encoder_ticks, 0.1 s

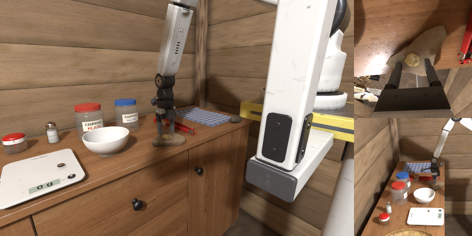R joints -3 49 110 0 21 3, 519 18 50, 0 0 -100, 0 -100 0, 48. Camera 9 393 287, 73 -62 -29, -65 -76 -1
2019,2601,3299,2048,2290,2077,48

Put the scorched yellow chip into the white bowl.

2017,2608,3296,2048,2285,2079,48
